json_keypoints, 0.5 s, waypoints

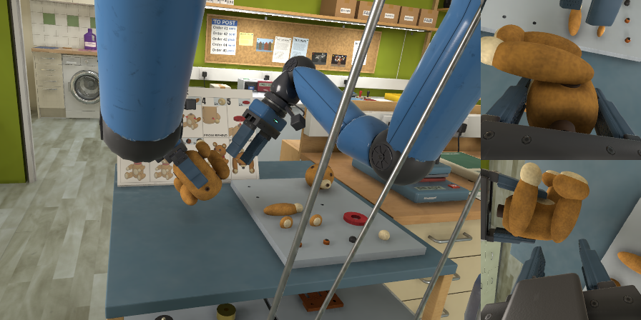R 532 -130 170, 14 52 -84, 29 -84 -47, 50. L 564 -37 122, -16 -63 -76, -97 25 0, 81. Base. Camera -154 304 417, 80 -51 -31, -51 -85 8
{"right": {"points": [515.3, -192.7, 270.7, 522.1, -101.3, 185.8, 542.3, -159.4, 153.3]}, "left": {"points": [583.0, 37.9, 214.0, 515.1, -24.6, 122.1, 612.9, -49.6, 122.3]}, "base": [0.0, 0.0, 0.000]}

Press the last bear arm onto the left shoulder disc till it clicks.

{"right": {"points": [512.0, -201.7, 244.9, 495.4, -145.9, 134.4, 545.0, -193.7, 124.7]}, "left": {"points": [582.7, 37.9, 214.4, 519.5, -25.2, 122.1, 607.9, -48.6, 122.9]}, "base": [-0.1, -0.7, 0.000]}
